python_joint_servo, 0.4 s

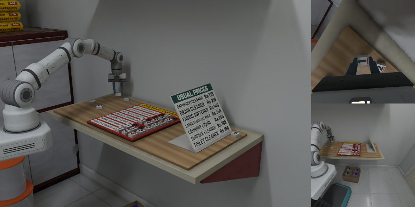R joints -29 62 51 0 66 -33, 695 358 914, 1 0 -100, 89 -46 1, 33. Torso joints 526. Base. Camera -110 -1522 1501, 47 82 -31, 86 -50 -1
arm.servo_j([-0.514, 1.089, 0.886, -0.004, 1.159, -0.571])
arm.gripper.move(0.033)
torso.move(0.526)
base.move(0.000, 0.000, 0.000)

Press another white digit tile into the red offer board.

arm.servo_j([-0.409, 0.930, 1.098, -0.006, 1.106, -0.251])
arm.gripper.move(0.024)
